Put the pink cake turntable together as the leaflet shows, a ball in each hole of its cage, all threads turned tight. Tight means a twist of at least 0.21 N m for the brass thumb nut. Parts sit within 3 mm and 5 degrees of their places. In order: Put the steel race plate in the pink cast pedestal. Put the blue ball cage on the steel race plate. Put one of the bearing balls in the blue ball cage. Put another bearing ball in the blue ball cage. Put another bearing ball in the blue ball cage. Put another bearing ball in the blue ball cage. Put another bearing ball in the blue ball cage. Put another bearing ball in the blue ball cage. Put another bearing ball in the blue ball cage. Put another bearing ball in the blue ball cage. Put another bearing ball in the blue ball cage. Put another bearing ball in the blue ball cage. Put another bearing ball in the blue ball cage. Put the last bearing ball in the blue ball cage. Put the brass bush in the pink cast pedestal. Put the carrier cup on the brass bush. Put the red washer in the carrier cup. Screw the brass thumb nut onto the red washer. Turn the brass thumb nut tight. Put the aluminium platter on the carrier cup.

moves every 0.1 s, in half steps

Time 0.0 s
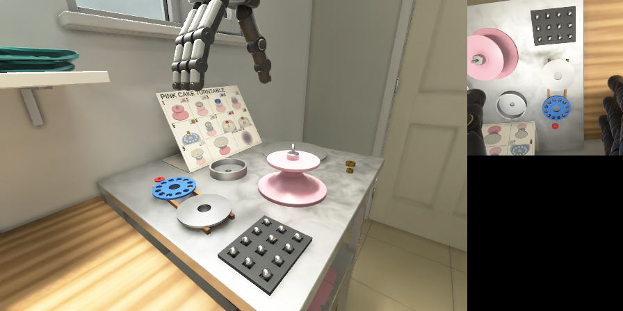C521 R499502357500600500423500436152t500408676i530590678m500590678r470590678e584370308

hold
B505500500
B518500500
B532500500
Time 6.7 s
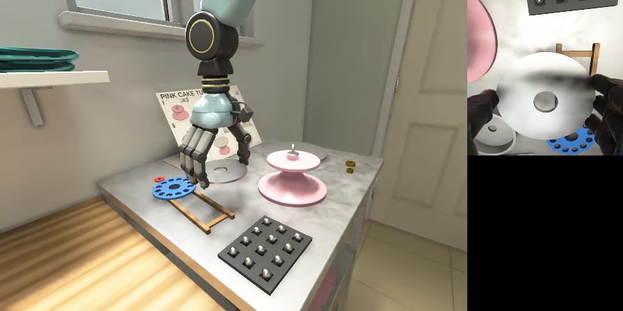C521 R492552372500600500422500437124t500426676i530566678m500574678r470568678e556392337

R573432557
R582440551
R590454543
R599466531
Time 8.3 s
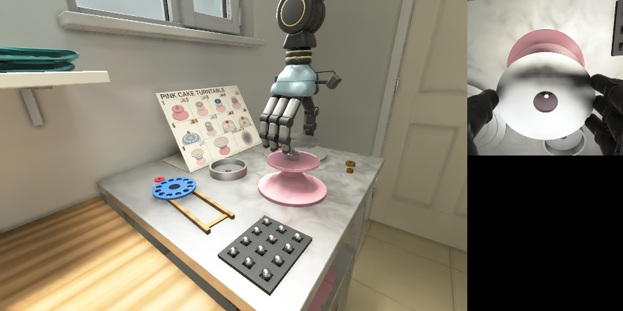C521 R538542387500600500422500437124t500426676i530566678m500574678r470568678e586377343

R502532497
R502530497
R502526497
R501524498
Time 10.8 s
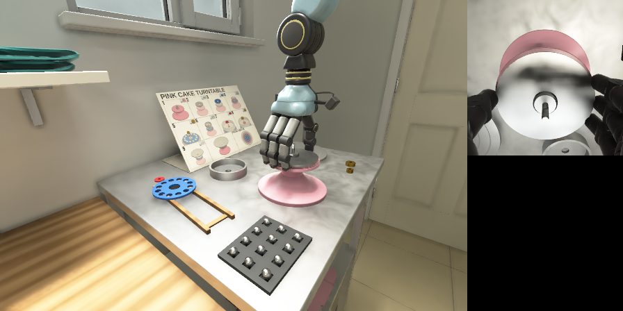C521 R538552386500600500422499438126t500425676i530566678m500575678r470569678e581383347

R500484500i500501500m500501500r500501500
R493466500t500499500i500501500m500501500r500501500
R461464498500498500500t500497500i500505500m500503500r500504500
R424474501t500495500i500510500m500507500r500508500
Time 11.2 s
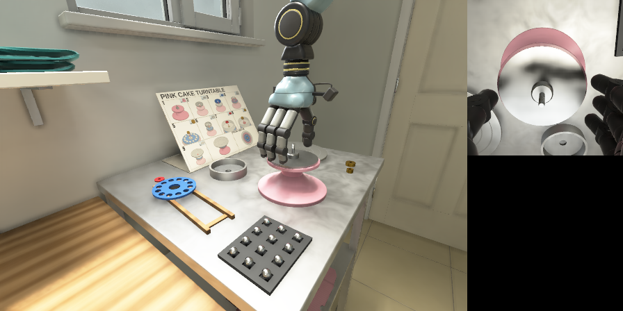C521 R535547386499600500422499437129t500424676i530569678m500577678r470571678e582380344

R403488503t500492500i500512500m500510500r500510500
R397494501i500509500m500507500r500508500
R397500501m500502500
R397506501t500499500m500498500
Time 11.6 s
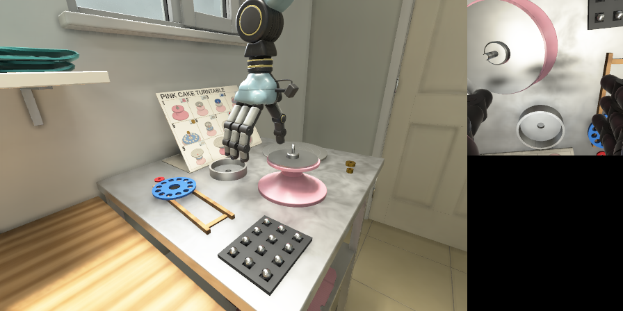C521 R513545387500600500422500437146t500416676i530581678m500586678r470581678e571385343

R396512502m500497500
R397518501m500497500
R400524500
R402530501
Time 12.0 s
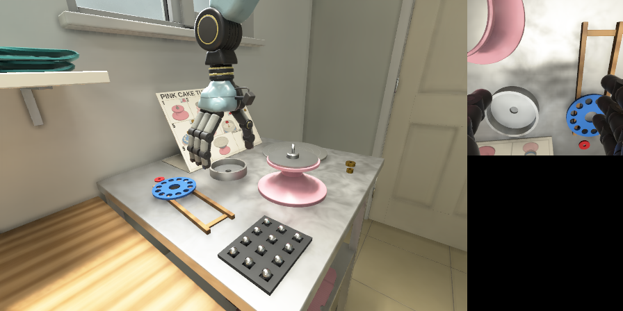C521 R491549387500600499422500437142t500416676i530581678m500582678r470581678e558396344

R402534501
R404538501
R409540502
R414540501
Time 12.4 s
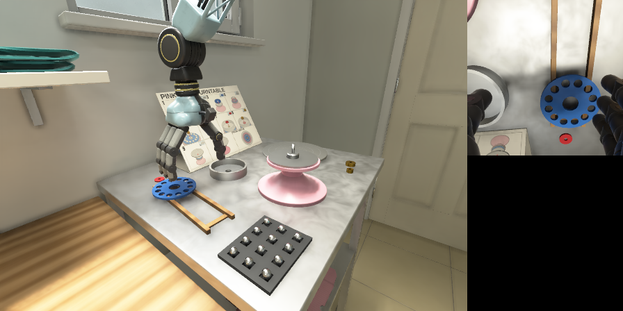C521 R469557387501600499422500437142t500416676i530581678m500582678r470581678e545412344

R427534501
R440526500
R459518502
R473512500
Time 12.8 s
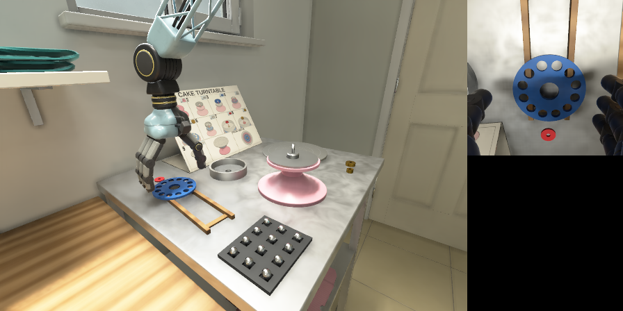C521 R456564388500600500422500437142t500416676i530581678m500582678r470581678e537424344

R487506500
hold
hold
hold
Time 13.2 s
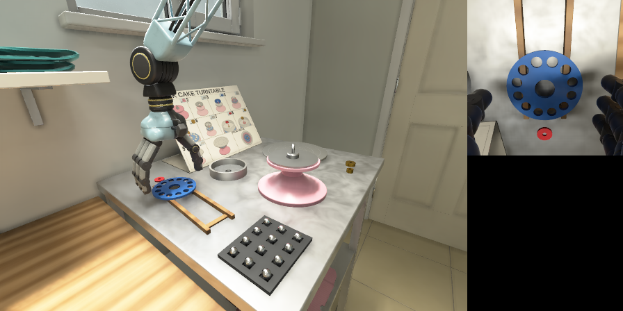C521 R454565388500600500422500437142t500416676i530581678m500582678r470581678e536425344

hold
hold
R500516500t500501500
R503530500t500504501i500498500m500498500r500498500
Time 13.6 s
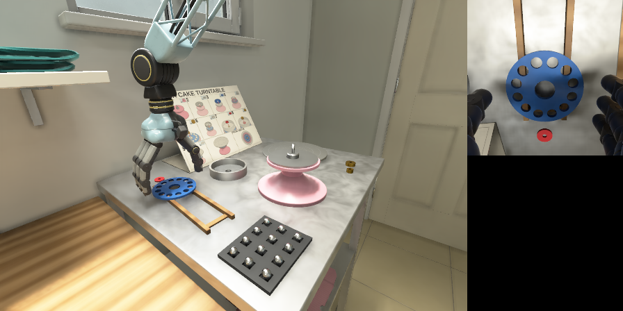C521 R454567388500600500422500437141t500417676i530581678m500582678r470581678e536426344

R503536500t500501500i500499500m500499500r500499500e487522498
R502532501t500504501i500498500m500498500r500498500
R501526498t500499500i500501500m500501500r500501500
R500518500i500501500r500501500
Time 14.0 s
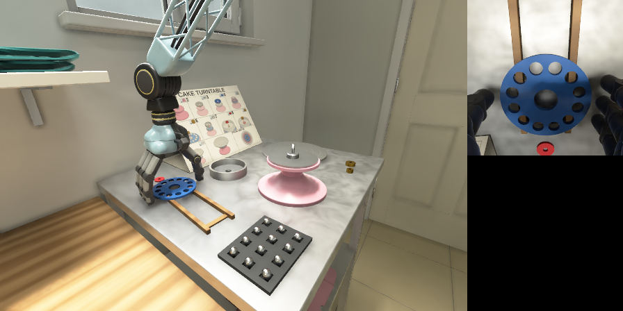C521 R455573388500600500422500437138t500418677i530580678m500580678r470580678e534431344

Rm500501500
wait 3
Rt500503500i500497500m500497500r500497500
Rt500505500i500495500m500496500r500496500
Rm500496500r500496500
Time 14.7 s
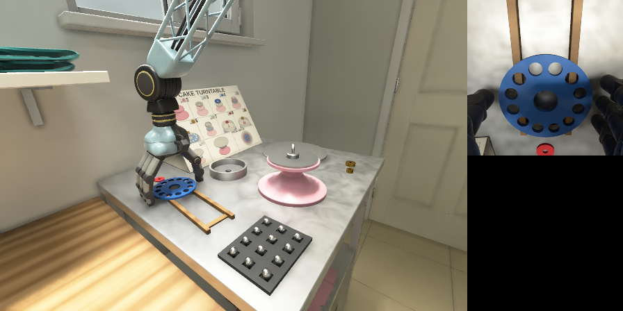C521 R455574388500600500422500437135t500420677i530578678m500578678r470578678e534431344

Ri500496500m500496500r500496500
Ri500496500m500496500r500496500
Rt500501500i500496500m500496500r500496500
Rt500502500i500496500m500496500r500496500
Rt500503499i500496500m500496500r500496500
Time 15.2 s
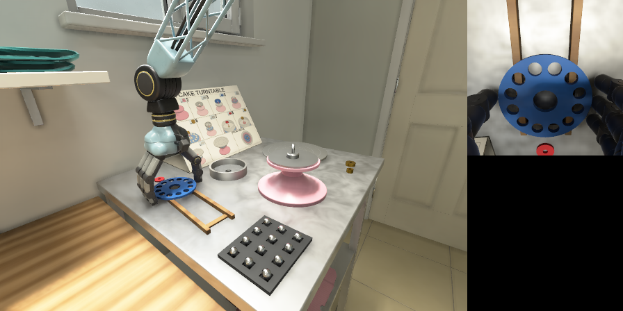C521 R455574388500600500422500437125t500424677i530571678m500572678r470572678e534431344

Rt500503499i500496500m500496500r500496500
Rt500503499i500495500m500496500r500496500
Rt500499500i500495500m500501500r500496500
Ri500495500m500501500r500496500
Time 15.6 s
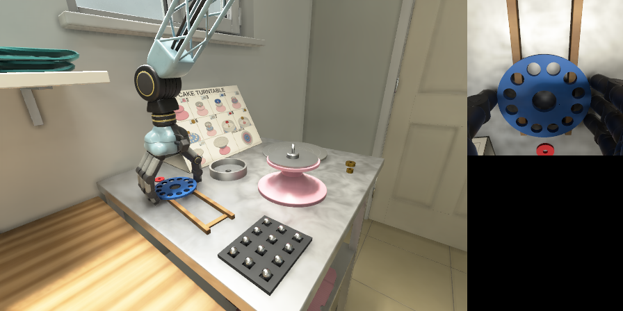C521 R455574388500600500422500437123t500424676i530566678m500571678r470567678e534431344

Ri500495500r500495500
Ri500495500r500495500
Ri500495500r500495500
Ri500495500r500495500
Rt500507500i500499500m500499500r500499500
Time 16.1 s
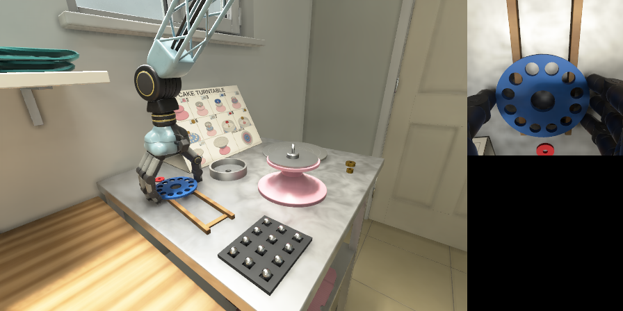C521 R455574388500600500422500437125t500423676i530561678m500571678r470562678e534431344

Rt500514501i500497500m500495500r500497500
Rt500520501i500494500m500492501r500494500
Rt500519501i500491500m500492501r500491500
Rt500519501i500488500m500491501r500488500
Rm500490501
hold
Rm500491501
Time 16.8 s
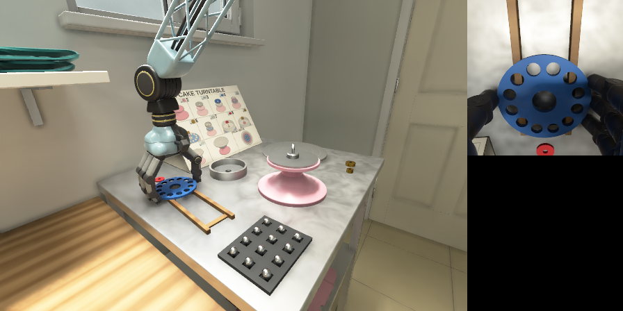C521 R455574388500600500422500437119t500427676i530561678m500569678r470563678e534431344

hold
R500492500
R500480500
R512466497
R531454496
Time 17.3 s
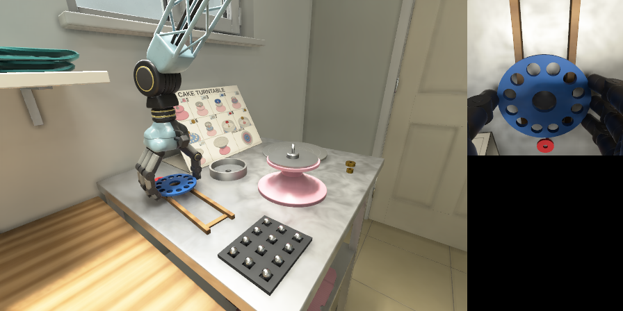C521 R455570387500600500422500437119t500427676i530561678m500569678r470563678e535428344

R555448493500498500500
R574448491
R586450489498496499500
R590450487
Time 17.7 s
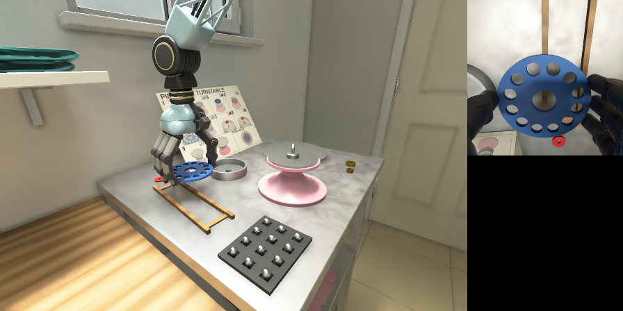C521 R470559385499600500423499436119t500427676i530561678m500569678r470563678e545411343

R591452488500498497500
R591452488500496497500
R593452489
R593454492498496499500
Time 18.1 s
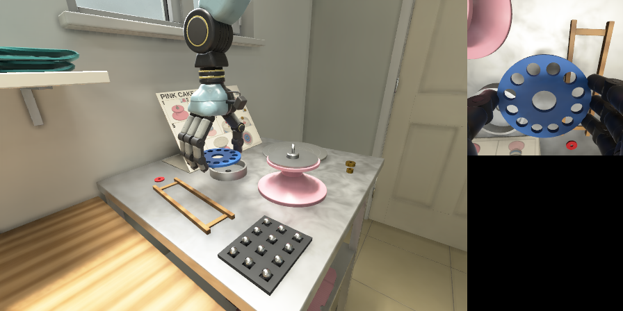C521 R487550383499600501425500434119t500427676i530561678m500569678r470563678e558394341

R595456493
R595460496498496499500
R596464499
R598468503500498497500
